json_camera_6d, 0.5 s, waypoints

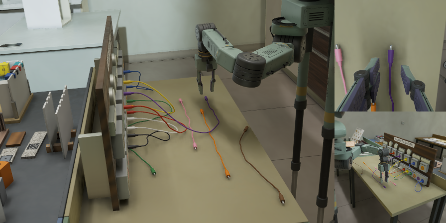R 164 -100 1816, 5 85 52, 99 -10 6, 35. Base. Camera 723, -7 -91 -41
{"arm": {"position": [0.164, -0.100, 1.816], "rotation": [-0.105, -0.510, 0.854, 0.993, -0.101, 0.062], "gripper": 0.035}, "base": [0.000, 0.000, 0.000]}

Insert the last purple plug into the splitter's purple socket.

{"arm": {"position": [0.166, -0.069, 1.830], "rotation": [-0.067, -0.514, 0.855, 0.996, -0.085, 0.026], "gripper": 0.017}, "base": [0.000, 0.000, 0.000]}
